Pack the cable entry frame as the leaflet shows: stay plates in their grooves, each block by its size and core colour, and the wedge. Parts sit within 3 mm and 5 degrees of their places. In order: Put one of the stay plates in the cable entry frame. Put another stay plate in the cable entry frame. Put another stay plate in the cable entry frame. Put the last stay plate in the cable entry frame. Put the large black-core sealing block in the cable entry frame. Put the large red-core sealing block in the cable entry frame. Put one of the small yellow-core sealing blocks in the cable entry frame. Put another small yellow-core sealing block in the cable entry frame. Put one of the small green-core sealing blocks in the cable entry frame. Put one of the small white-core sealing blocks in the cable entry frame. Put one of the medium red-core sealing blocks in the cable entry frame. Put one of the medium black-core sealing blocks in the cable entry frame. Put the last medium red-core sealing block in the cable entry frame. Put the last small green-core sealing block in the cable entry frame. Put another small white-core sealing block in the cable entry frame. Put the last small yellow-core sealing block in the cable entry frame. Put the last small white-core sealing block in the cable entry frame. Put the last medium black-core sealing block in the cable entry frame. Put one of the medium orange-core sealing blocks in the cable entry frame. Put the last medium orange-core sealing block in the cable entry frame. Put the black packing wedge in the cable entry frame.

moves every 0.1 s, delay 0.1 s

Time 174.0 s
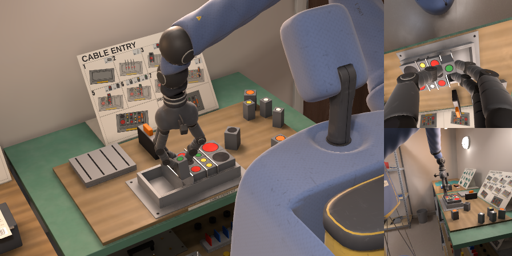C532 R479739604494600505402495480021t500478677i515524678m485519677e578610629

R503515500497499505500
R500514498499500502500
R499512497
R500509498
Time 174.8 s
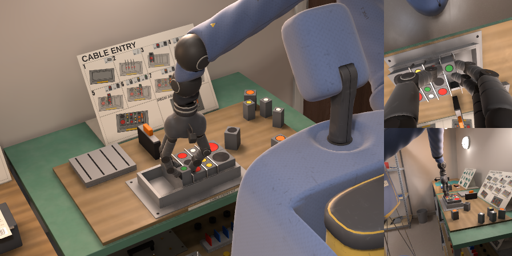C532 R480746604491600503402492480021t500478676i515524678m485519677e582617634

Rt500502499i500495498
Rt500501500i500498500
Rt500499500i500501500m500501500
Rt500498500i500503500m500503500
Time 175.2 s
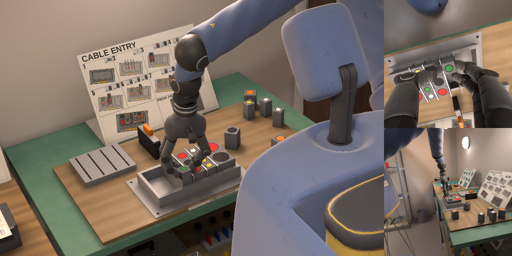C532 R479746603491600503402492480023t500477677i515525679m485519677e581617633

Rt500496500i500503500m500504500
Rt500495500i500504500m500505500
Rt500494500m500506501
Rt500494500m500506501
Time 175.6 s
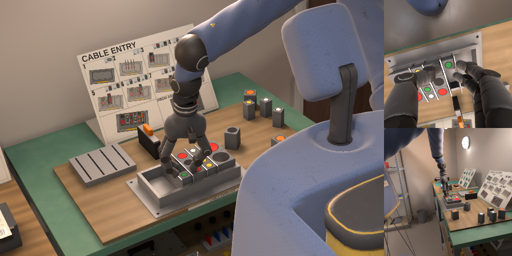C532 R479746603491600503402492480033t500472676i515529679m485525677e582617633

Rt500495501
Rt500496500
hold
Rt500498500m500501500
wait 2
R505495506500499500500t500500501
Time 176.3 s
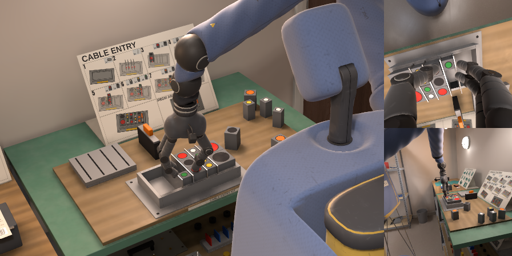C532 R479746603491600503402492480039t500468676i515529679m485529678e581617633

R511491516e520497501
R520492529500499500500t500502500e531498503
R527495539e538503506
R531498544500499500500e539506506
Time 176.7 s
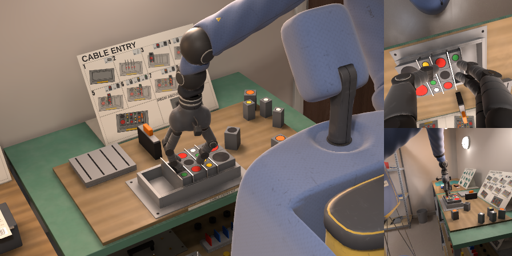C532 R486744613491600503403492478038t500468677i515529679m485529678e594616635

R530499545500498500500e538506505
R530499544501498499500e535506504
R530499543501498499500e533506502
R530498543e532506501
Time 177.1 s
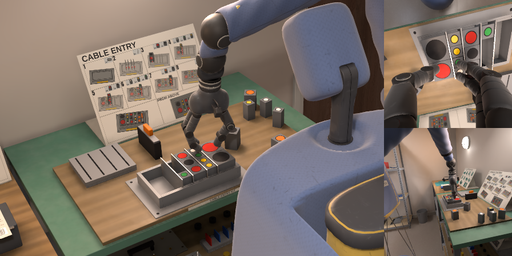C532 R499744633491600502403492476037t500469677i515529679m485529678e610618636

R531498544501499499500e530506501
R530498544501498499500e527505500
R530499544e525506500
R530499544501499499500e523506500
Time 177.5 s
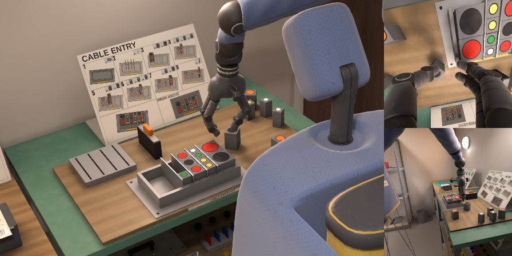C532 R514744656492600502404492473037t500469677i515529679m485529678e623620636

R530498544501499499500e521509501
R530498544501498499500e523520505
R530498543e522520505
R530499544501499500500e516514503
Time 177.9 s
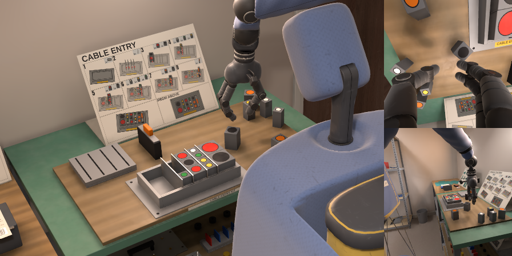C532 R525744674492600502405493471037t500469677i515529679m485529678e633626638

R530498544501498499500e511507501
R529498542e507506501
R528499541502499499500e505505501
R523501534
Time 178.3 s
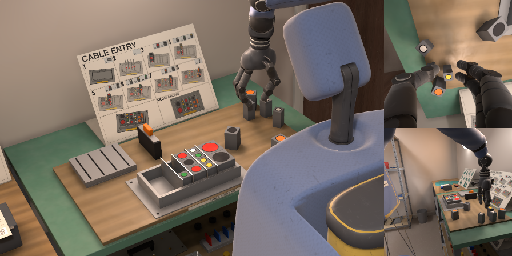C532 R540744696492600502405493469037t500469677i515529679m485529678e637629638

R517502524501499500500e503512504
R508502511e501512505
R502500503
hold
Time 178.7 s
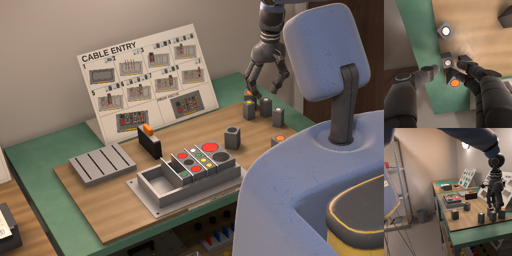C532 R545745703492600502406493468037t500469677i515529679m485529678e638631639

hold
hold
hold
R501501497
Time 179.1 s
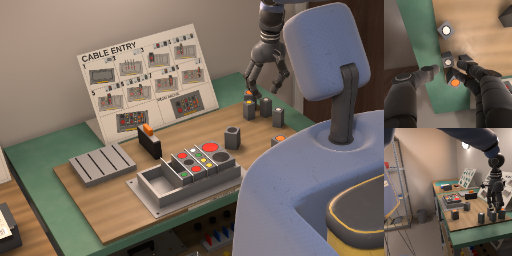C532 R545745703492600503406494468037t500469677i515529679m485529678e638631638

R502505496500501500500
R502509496
R501511498
R500511499
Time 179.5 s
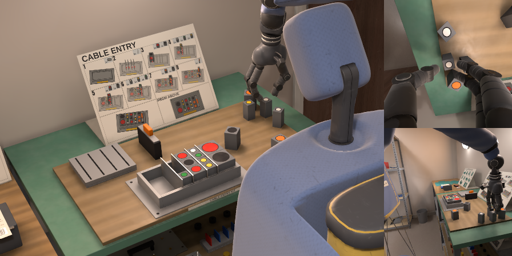C532 R545748702492600503405494468037t500469677i515529679m485529678e639634639

R499509499
R499504499
hold
hold
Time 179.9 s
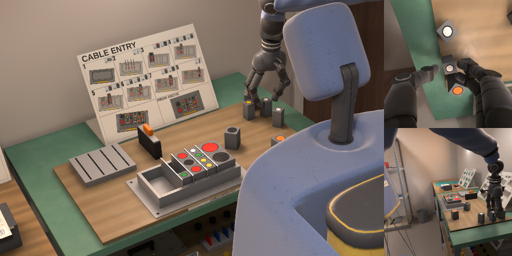C532 R545752702492600503405494468037t500469677i515529679m485529678e639635640

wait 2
Rt500505500i500494499m500496500
hold
Rt500505500i500494500m500496500
Rt500505500i500496500m500496500
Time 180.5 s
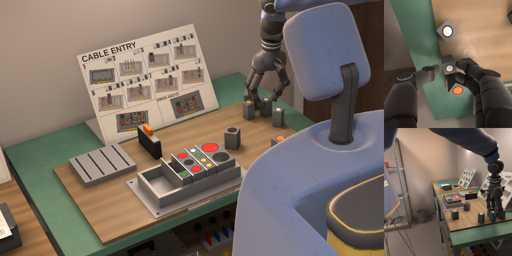C532 R545752702492600503405493468028t500474677i515524678m485525678e639635640

Rt500501500i500499500m500500501
Rt500505498i500496498m500496499
Rt500511496i500491497m500492497
Rt500514494i500488496m500489496
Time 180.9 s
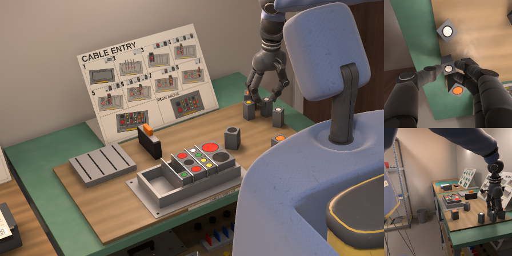C532 R545752702492600503405493468024t500476676i515523678m485522678e639635640

Rt500512496m500493498
R500495498t500511496i500487496
R499488498t500510497m500498500
R499479497t500506499i500490497m500502501
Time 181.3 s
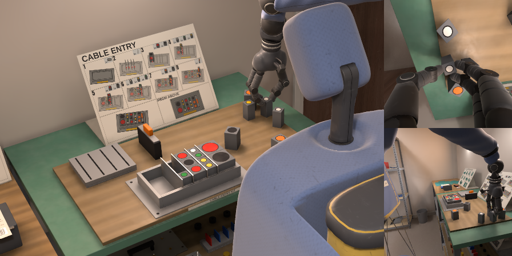C532 R545750702492600503405493468018t500479675i515523678m485516676e640634639

R496468494500500499500t500505499i500491498e495485495
R491457488i500492498e492478493
R482459478501501498500e490479493
R474472466t500507498m500499500e487485496
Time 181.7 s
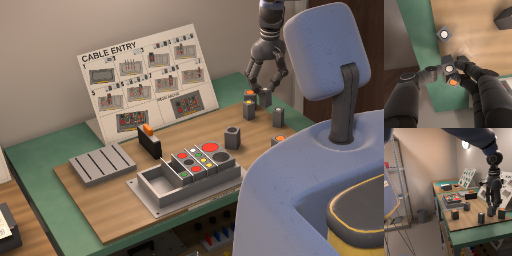C532 R543737699493600503405494469020t500478676i515523678m485518676e638626636

R468486460501501498500t500506498e483490499
R466494458501501498500t500505499i500492498m500500501e480493502
R465498456501501498500t500504499i500493498m500501500e478495503
R466499455501501498500e476496503
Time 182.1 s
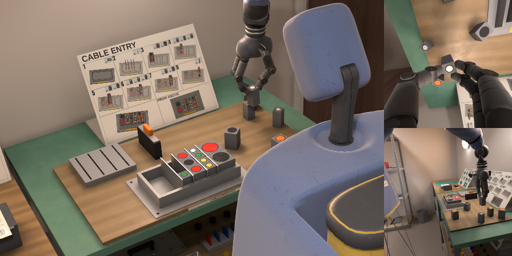C532 R529732682496600506405498470020t500478676i515523678m485518677e630621635

R465499455500501498500t500503499i500494498m500501500e474495502
R465498456500501498500t500502499m500502500e472495502
R465498456500501499500i500495499e470496502
R466499455501501499500i500494498e468495501
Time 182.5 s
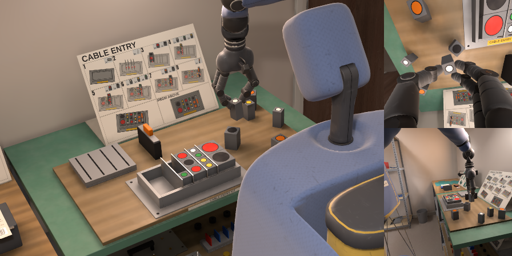C532 R513732660499600507404502472022t500477676i515523678m485520677e617617635

R466499455501501498500t500505499i500493498m500499500e465495500
R465499456i500492498m500497500e460486493
R465499456500501499500t500506498i500491498e457479487
R465498456501501498500i500492498e458484489
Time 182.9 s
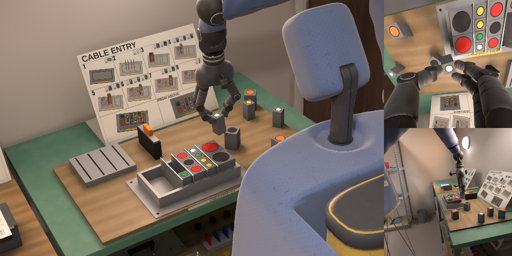C532 R498732641502600509404505474021t500477677i515523678m485518677e600610632

R466498455501501498500t500505498i500494498m500500499e458494493
R466499456t500503499m500501500e459498493
R466499457500501499500t500502500i500495499m500502501e458498492
R467499457500502498500e457499491
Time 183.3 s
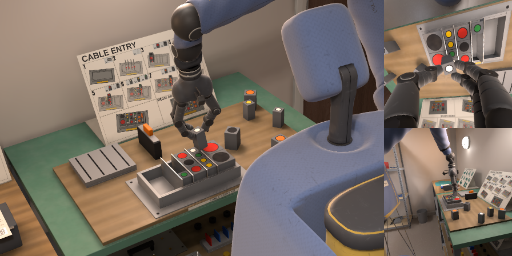C532 R486732624505599511403507475021t500477677i515523678m485519677e581607627

R470500461501501499500t500503499e461500491
R476503469501500499500t500503499e469502493
R485502481t500502499i500496499e481504496
R494501492m500501500e493504500
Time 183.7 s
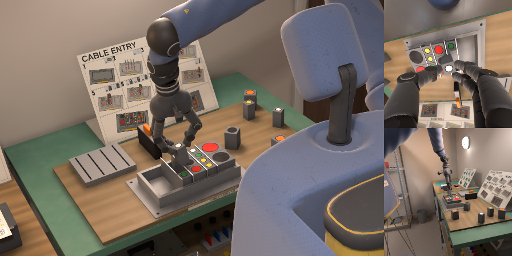C532 R474733609507599512403510476022t500477677i515523679m485520678e567607623

Ri500497499e500502502
Rt500501500
hold
R499500499501502501500t500502499i500496499
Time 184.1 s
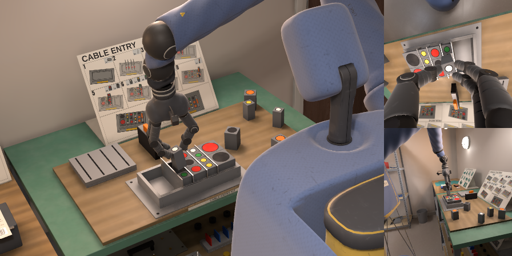C532 R474733609507599512403509476023t500476677i515523679m485521678e566607623

R498502499503504502500
R499503500503503502500i500497499
R499503499i500496499
R499503498t500504499i500495498m500499499
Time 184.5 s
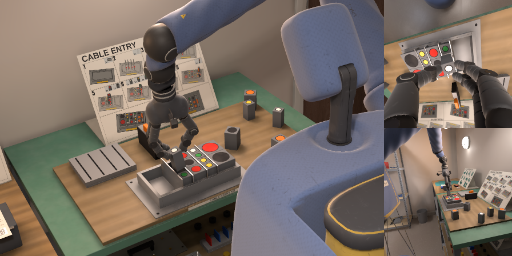C532 R473735609505599514402508480023t500476677i515523679m485521678e566608623

R497502497
R498501498499500502500t500505499m500499500
R502503500497500506500i500494498m500499500
R506507502495500509500
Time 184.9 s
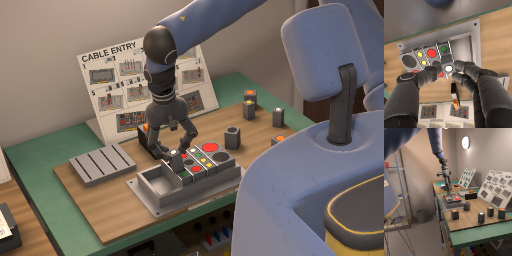C532 R473736609503599513402505480022t500477677i515523678m485520677e570610626

R508512503494500510500
R506514502496500508500t500504499i500495499
R503515499498500504500t500503499e512514510
R500513496i500496499m500501500
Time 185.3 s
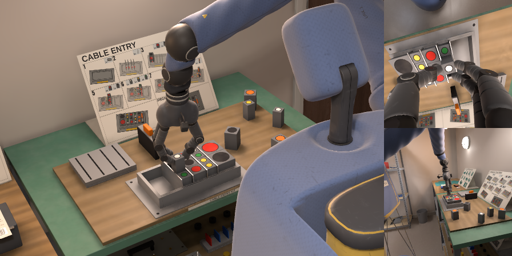C532 R476743610491599506402492480022t500477677i515523679m485520677e581617633

R499511496t500502499
R500507498i500496499
R501503499
Rt500503499i500495498
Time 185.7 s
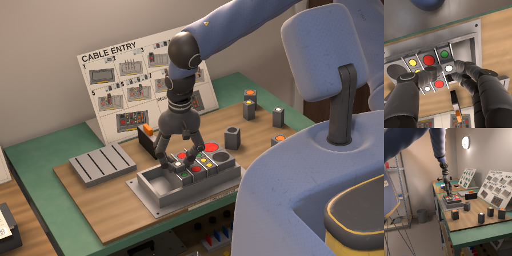C532 R476746609491599506402492480022t500477677i515523679m485521677e580620634

Rt500503499i500494498m500499500
R499499499t500504499i500493498m500498500
hold
hold
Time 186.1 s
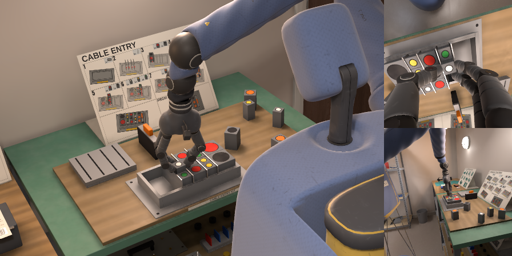C532 R476746610491599506402492480021t500477677i515523678m485519677e580620634

R499499499i500494498
Ri500495498
Rt500503499m500501500
Ri500495499
hold
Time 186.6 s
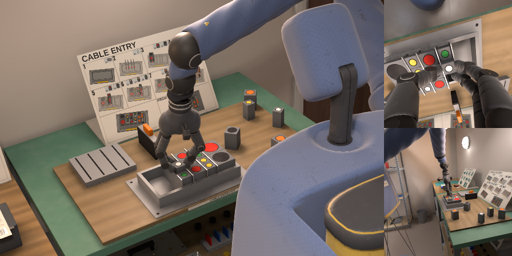C532 R476746610491599506402492480022t500477677i515523678m485520677e580620634

R499500499t500502499i500496499
Rt500501500i500499499
Rt500499500i500501500
Rt500498500i500502500m500502500
